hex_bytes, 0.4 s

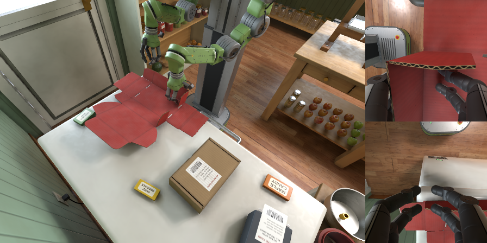R -143 655 879, -10 99 -13, 79 0 -61, 16, tips 19 -16 146, 18 17 146, -18 16 147, -18 -15 147. L 7 714 671, 4 100 4, -60 6 -80, 36, tips 19 26 146, 18 -26 147, -18 -26 147, -18 25 146. Base. Camera 1623, 4 81 59, 100 -5 0

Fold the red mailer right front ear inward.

7A08A29E17D27DB7ECF7C80082A8008007CE8008007BF80180083F801800800800800800800B5F7F48028008008008008008008008008127FF800800800
